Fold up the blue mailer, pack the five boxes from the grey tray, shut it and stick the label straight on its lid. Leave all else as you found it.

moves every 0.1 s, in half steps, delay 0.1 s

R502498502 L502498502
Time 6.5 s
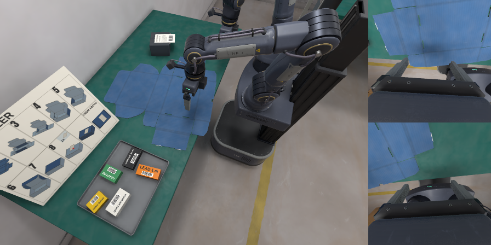C560 R549650440500600500539500592110e610572485 L509649362500600500540500592110e585573354

R502494502 L502494502
R502482500e500482500 L502480502e500482500
R502466500e500464500 L502464500e500464500
R502452500e500454500 L502452500e500456500
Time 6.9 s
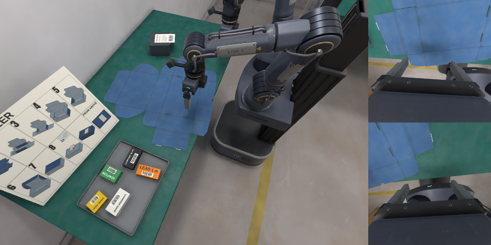C560 R549647440500600500539500592110e610571485 L509646362500600500540500592110e585572354

R502444502e502456502 L502446502e502456500
R502446502e502456502 L502446502e502456500
R504454501e502456500 L504452499e502456500
R504458499e500456500 L504456499e500458500
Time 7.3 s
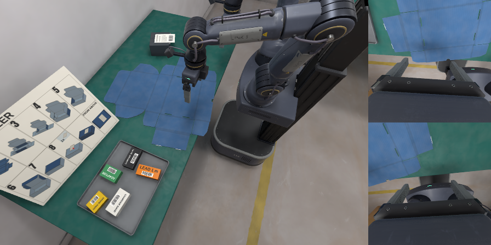C560 R549636440500600500539500592110e610561485 L509635362500600500540500592110e586563354

R502456500e500456500 L502456502e500456500
R502462502e498458500 L502462502e498458500
R502474502e498462498 L502474502e498460500
hold
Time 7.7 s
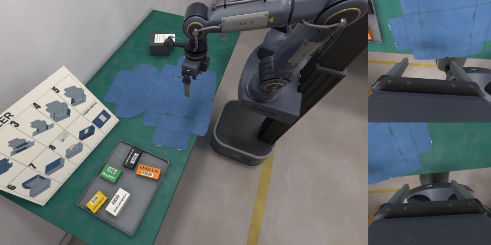C560 R549627440500600500539500592110e610550485 L509626362500600500540500592110e585551354

hold
L502498500
hold
hold
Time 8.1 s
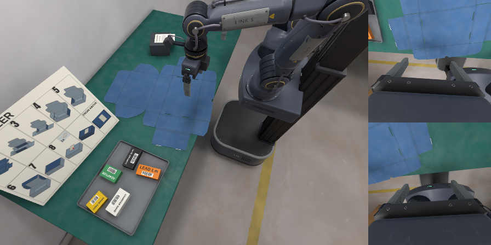C560 R549627440500600500539500592110e610549485 L509627362500600500540500592110e585551354

B499501500
B496506502
B490514506
B484524510
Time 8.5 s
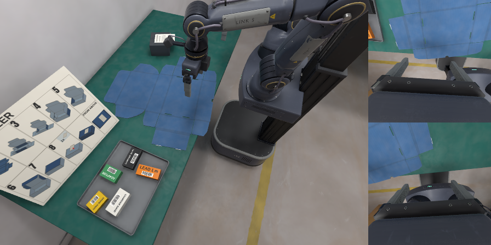C560 R549627437500600500539500592110e610549482 L510626358500600499539500592110e587551350

B478532514
B473539516
B467545519
B464550521
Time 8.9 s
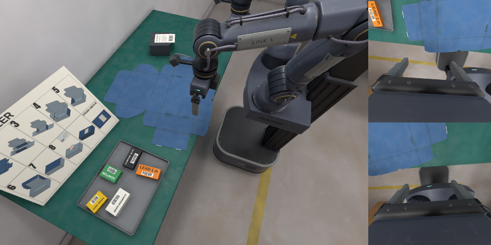C560 R553627414500600500534500594110e612549462 L518626334500600500535500594110e594551329

B462553522
B460557524
B461555524
B462553523
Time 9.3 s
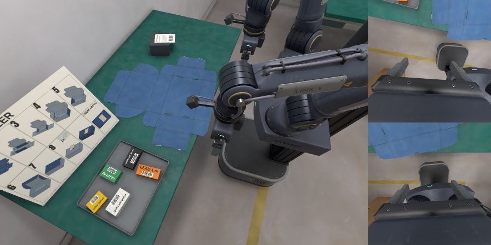C560 R560627381500600500528500596110e615549434 L530626298500600500528500596110e607551300

B463551521
B466548520
B470543518
B475536515
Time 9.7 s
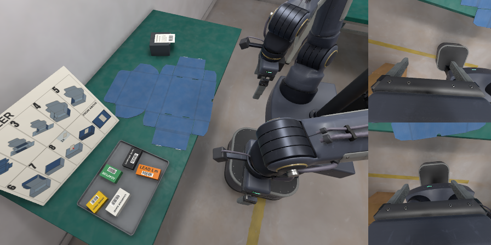C560 R568627353500600500522500598110e620549409 L543626269500600500523500597110e620551275

B481527511
B488518508
B494509504
hold
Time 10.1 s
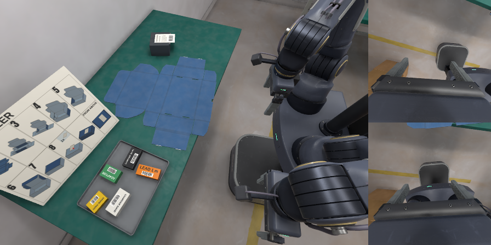C560 R572627342500600500520500598110e622549400 L549626257500600500520500598110e625551266

hold
hold
hold
hold
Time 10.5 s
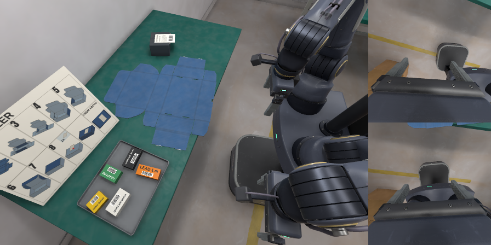C560 R572627342500600500520500598110e622549399 L549626257500600500520500598110e625551265

hold
R482518535500478500493 L498512543493516509460
R460540566500456500500 L493528584488532518460
R452548583500448500500 L493532604487540522460
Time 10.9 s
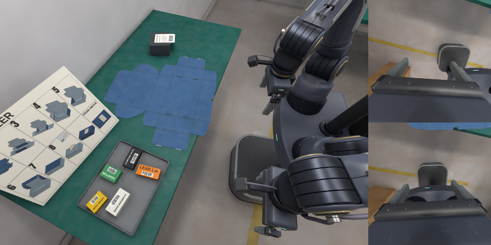C560 R568631348501600500504500600110e621550401 L548629265494600496531506595110e627551265

R452548581500448502500 L493532604487540522500
R452546579500448502500 L491532602487538522500
R454546579500448502500 L491532602487538522460
R454548579500448502500 L491532602487540522460
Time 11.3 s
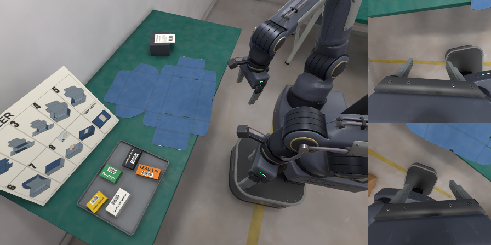C560 R557642366500600500466500594103e616553407 L546637287476596490555522581072e626551264

R454546577502448502500 L493532602487540522462
R452546577502448502500 L492532604487540522500
R452548579500446502500 L492532606487540522500
R452548579500446502500 L492530604489540522500
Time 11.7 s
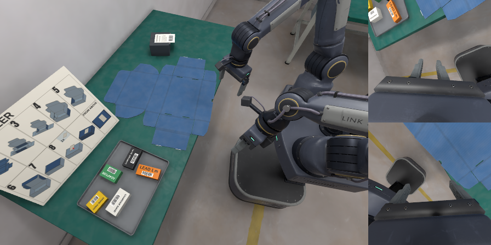C560 R548651380500600500437500577103e611556411 L544643307460591489569538562034e618551264

R452546579502448502500 L493530604489540522500
R454546577502448502500 L493532604487538522500
R454546577500448502500 L492532606487538522500
R454548577500448502500 L492530606487540522500
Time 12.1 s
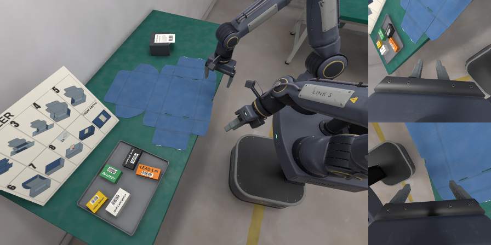C560 R536663399499600500410499543103e601564420 L542651332442581496576556533034e594554276

R459552570500450502500 L492528606487540522500
R473556544500468502500 L493530604487540522500
R490556517 L493530604487540522500
R498536502 L494532606487540524500
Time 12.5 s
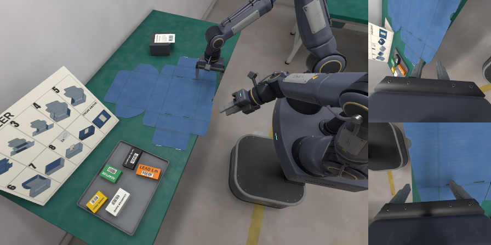C560 R530675409498600499402499520103e594572425 L540658355430571507572570504034e579560296

L495536598487538522500
L496548565492526513500e457548574
L497554527497510506500e462544547
L498538502
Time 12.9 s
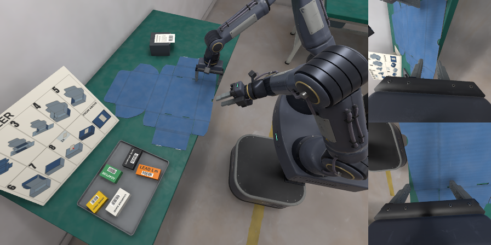C560 R530676409498600500402498520103e593573425 L539668370425564516563577486034e570569312

hold
hold
L502498498
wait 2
L502498498
R504498497
L501498496
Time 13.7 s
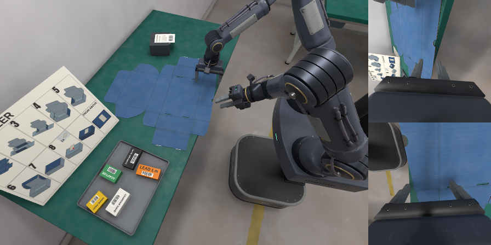C560 R530676409498600500402498521103e593573425 L539669370425564516563577487034e569570313

hold
L502498498
hold
R500504498502500500500
R500514498
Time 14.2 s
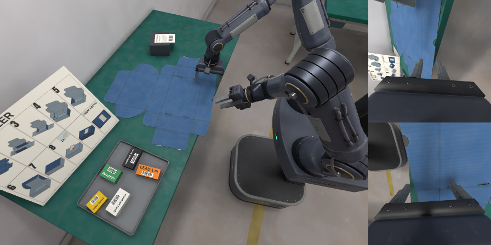C560 R530676409498600500402498521103e593573425 L539669369425564516563577487034e569570313

R500518498
R500514498
R502508498
hold
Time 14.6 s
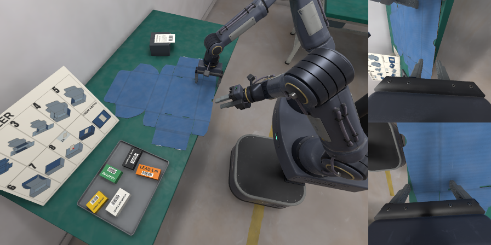C560 R530679409498600501402498521103e592574425 L539669369425564516563577487034e569570313

hold
hold
R502508500500500498481 L498504500
R502514500 L496510501
L496514499
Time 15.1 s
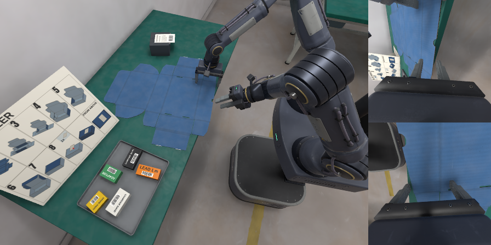C560 R530679409498600501402498521103e591574425 L539670369425564516563577487034e569571314

L496512499
L494512501
R502514500500500498490 L494512501
R500512500499500490500
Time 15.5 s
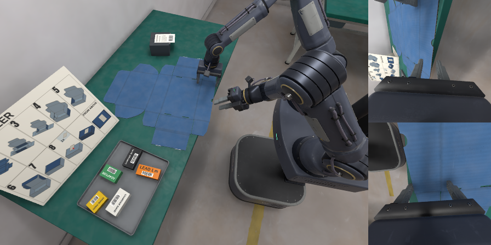C560 R530679409498600501402497521087e592574425 L537673369425564516563577487034e567573315

R500508500498500482500
R500506500495500478500
R500506500495500476491
R498506500495500476500
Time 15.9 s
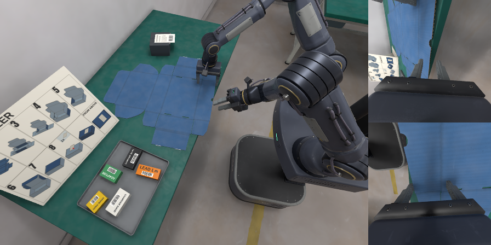C560 R530678409508600499402508520084e588577425 L537673369425564516563577487034e567574315

R498508500495500478500
R498510500498500484500
R498512500499500492500
R498514500499500496504
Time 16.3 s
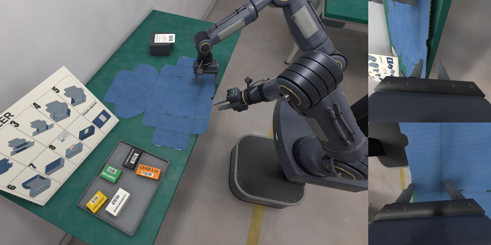C560 R530677409518598497404518520083e585580424 L537673369425564516563577487034e567573315

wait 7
L498500500
hold
hold
hold
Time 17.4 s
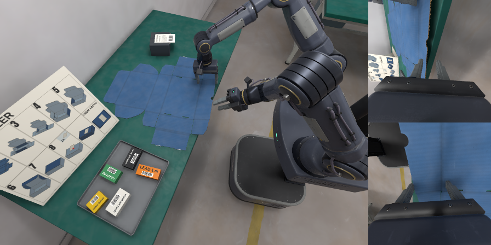C560 R530677409518598497404518520083e585580424 L537673369425564516563577487034e567574315

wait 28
L496500501
L478500503
L457500508
L449500511
L453500510502500498478
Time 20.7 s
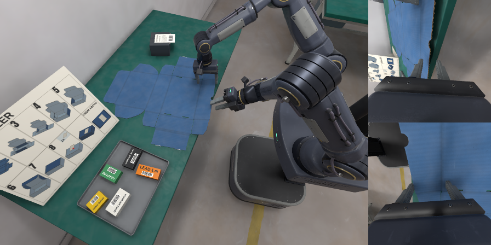C560 R530677409518598497404518520083e585580424 L531674371425564516563577487034e565575314

L459496507
L462494505
L474492505500500502473
L489492506
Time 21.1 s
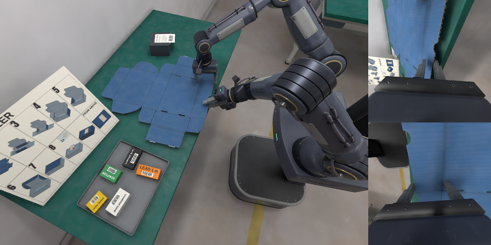C560 R528677409517598497404517522079e585581424 L523674372426565516564576487011e564575312

hold
L501498504
R514488496497498494523
R520446495
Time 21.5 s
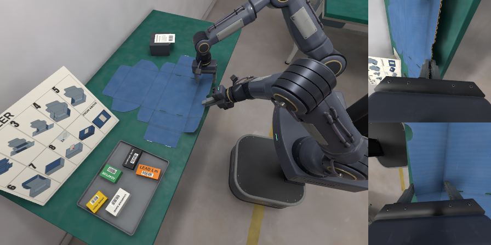C560 R528677409517598497404517521077e586580424 L522673372425564516562577486005e564575312

R516408502501498504500
R508390513505500520500
R504414518505500522500
R504454512504500514500
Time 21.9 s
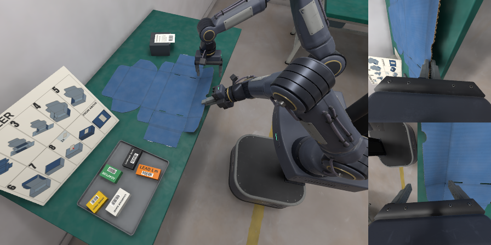C560 R531659411509600498403509521100e598569425 L522672373424563516562577486005e564575313

hold
hold
hold
hold
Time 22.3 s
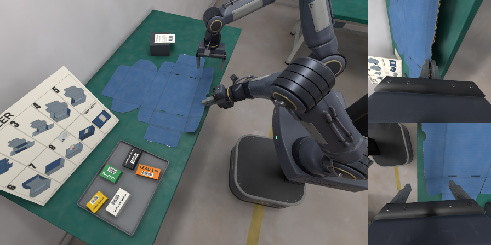C560 R531656412506600499402506520100e599568425 L522672373424563516562577486005e564575313

hold
R464512499500502502500 L502500500
R427524498501506504500 L500498500
R411530498501506506500 L498496498501500494500
R411530498501506508500 L496494499
